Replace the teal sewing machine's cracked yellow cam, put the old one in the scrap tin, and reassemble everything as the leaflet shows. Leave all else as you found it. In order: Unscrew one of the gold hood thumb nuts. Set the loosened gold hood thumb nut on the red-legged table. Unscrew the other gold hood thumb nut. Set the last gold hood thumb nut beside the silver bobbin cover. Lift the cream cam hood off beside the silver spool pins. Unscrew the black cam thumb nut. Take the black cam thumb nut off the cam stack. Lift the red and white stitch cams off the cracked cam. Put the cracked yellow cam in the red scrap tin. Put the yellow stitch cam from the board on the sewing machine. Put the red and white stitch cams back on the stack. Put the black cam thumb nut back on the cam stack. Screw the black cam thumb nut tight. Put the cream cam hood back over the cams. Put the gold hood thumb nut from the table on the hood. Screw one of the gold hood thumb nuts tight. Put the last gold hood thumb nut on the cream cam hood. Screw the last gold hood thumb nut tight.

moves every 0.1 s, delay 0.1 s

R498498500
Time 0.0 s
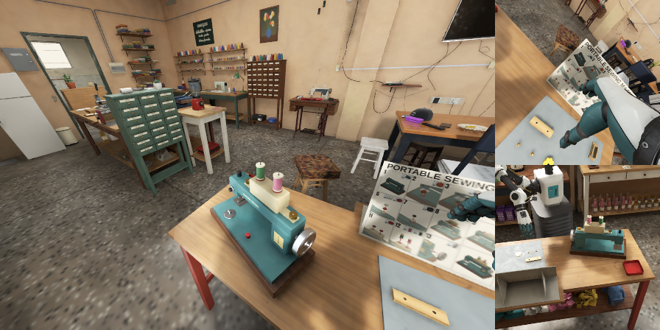C531 R610575300500600500536500593096t515488623i521606624m504606625r487607622l472604602e597495202 E521525

R498495499
R498488499e501493497
R498480499e501483497
R499472499501500499500e498474499
R498470499e493471501
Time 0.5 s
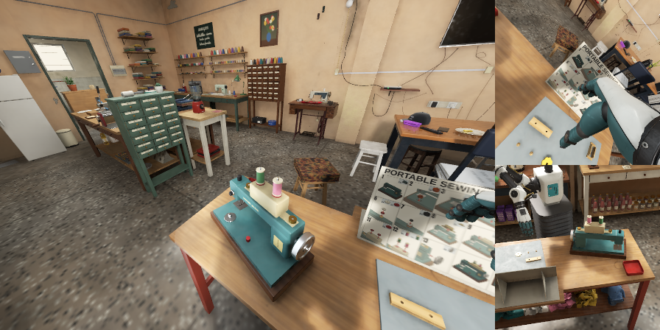C530 R611575302500600500536500593096t515488623i521606624m504606625r487607622l472604602e597496203 E521525

R499472500e492472502
R499476500e496475502
R499479500e499478501
R499480500500500500500e501480501
R499480500e500479502
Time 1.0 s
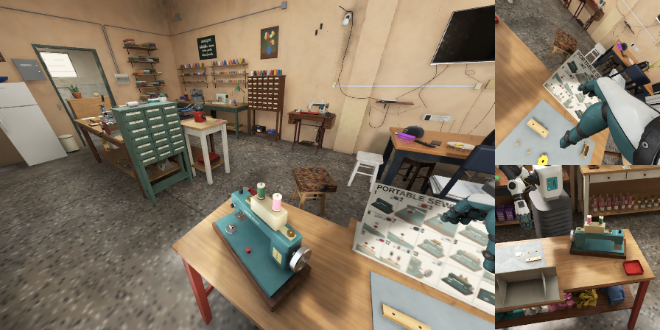C528 R613574306500600501536499593096t515488623i521606624m504606625r487607622l472604602e595494209 E521525

R499481501e501479503
R498485501500500500500e506483502
hold
R499498500
hold
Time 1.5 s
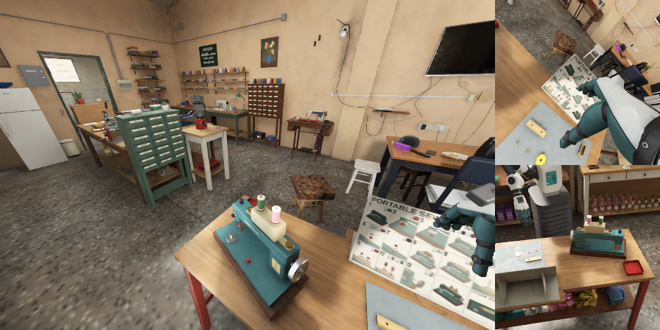C527 R614578309500600500536500593096t515488623i521606624m504606625r487607622l472604602e597494214 E521525

R499498500500500500500
hold
hold
B500502500
B499506500
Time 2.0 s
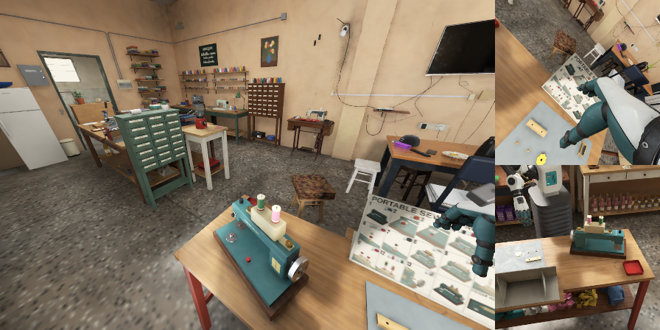C527 R614578309500600500536500593096t515488623i521606624m504606625r487607622l472604602e596494213 E521525

B499513499
B498521499
B498528498
B497535498
B497541498
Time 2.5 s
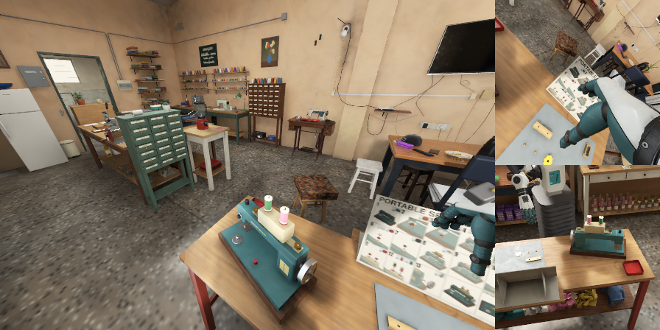C527 R613578309500600500536500593096t515488623i521606624m504606625r487607622l472604602e594493214 E521525

B496546497
B496550497
B495555497
B495560497
B495562496
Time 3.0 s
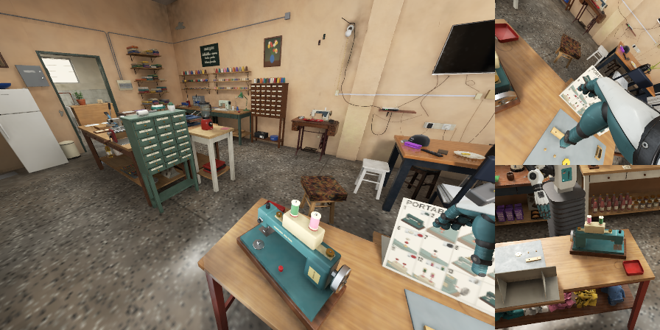C527 R614578309500600500536500593096t515488623i521606624m504606625r487607622l472604602e595493214 E521525

B495566496
B495566496
B495566497
B494567497
B494565496
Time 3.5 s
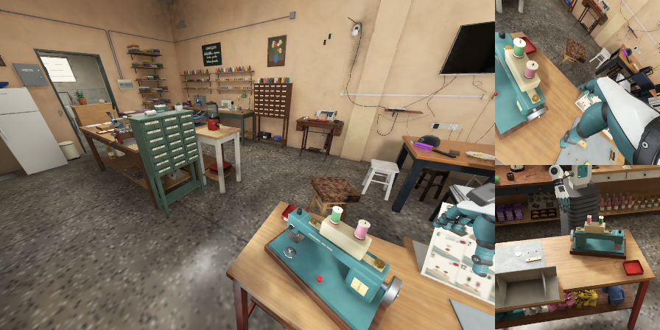C527 R614578309500600500536500593096t515488623i521606624m504606625r487607622l472604602e596494213 E521525

B495564496
B495562496
B495559497
B496555497
B496549497
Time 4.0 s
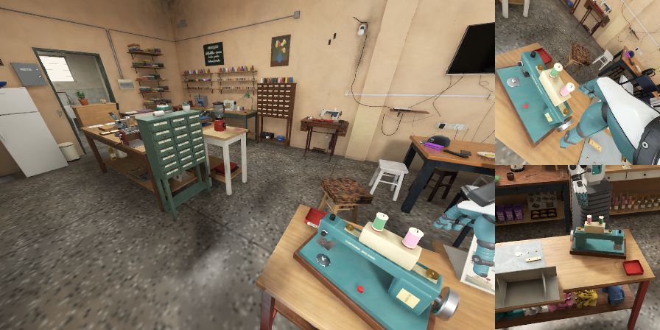C527 R615578309500600500536500593096t515488623i521606624m504606625r487607622l472604602e597494213 E521525

B496545497
B497538498
B497532498
B498526499
B499519499
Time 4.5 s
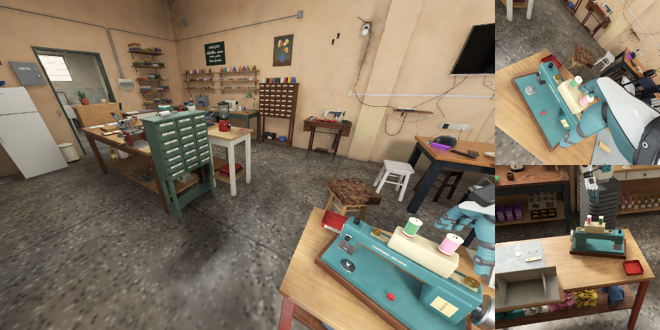C527 R615578309500600500536500593096t515488623i521606624m504606625r487607622l472604602e598494213 E521525

B499512499
hold
hold
hold
hold
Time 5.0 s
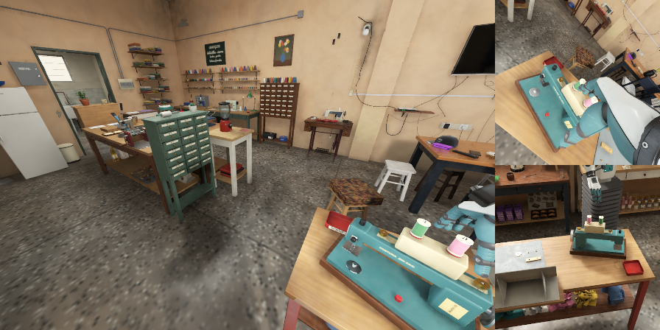C527 R615578309500600500536500593096t515488623i521606624m504606625r487607622l472604602e596494213 E521525

hold
hold
hold
hold
hold
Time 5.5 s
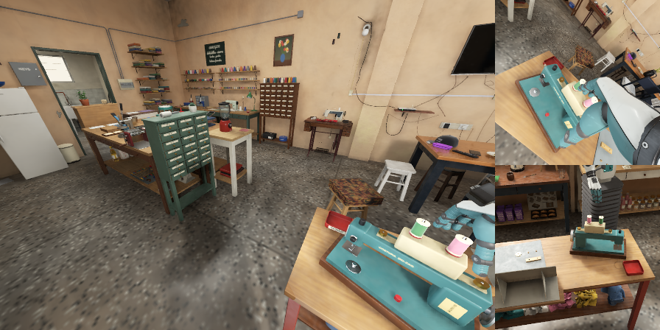C527 R614578309500600500536500593096t515488623i521606624m504606625r487607622l472604602e596494213 E521525

E493502
R498498500 E471506
E439513
E405521
E378527
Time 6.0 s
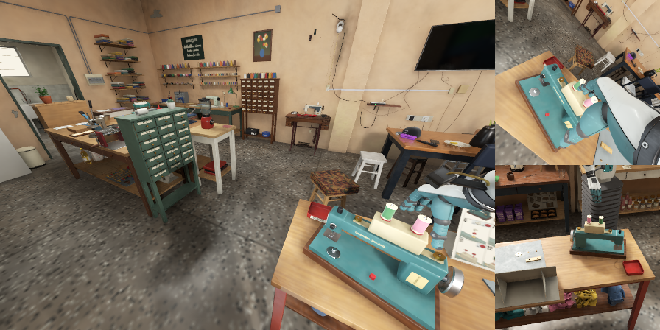C529 R600577325500600500522500598096t515488623i521606624m504606625r487607622l472604602e597493228 E513527

E361531
E359532
E370529
E394524
E428516
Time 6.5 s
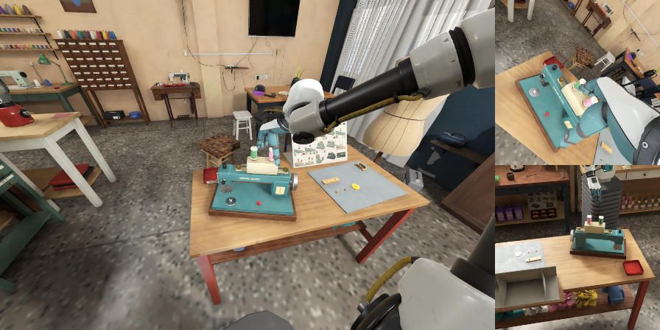C538 R503573368500600500448500585096t515488623i521606624m504606625r487607622l472604602e568489295 E468537

hold
hold
hold
hold
hold
hold
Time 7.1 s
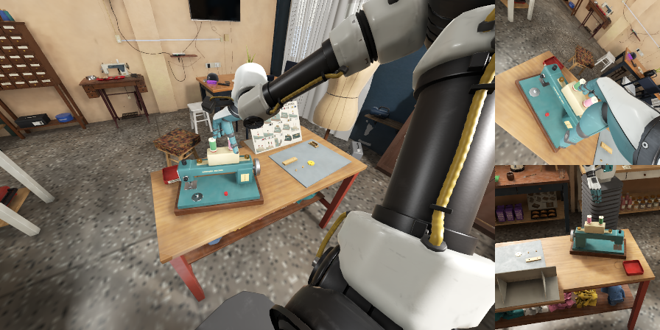C540 R484572367500600500437500578096t515488623i521606624m504606625r487607622l472604602e559488304 E461538

hold
R500499501
R502502509500503500500
R508507524500509501500
R516513541499515501500
R525519553499519501500
R533524558500522500500
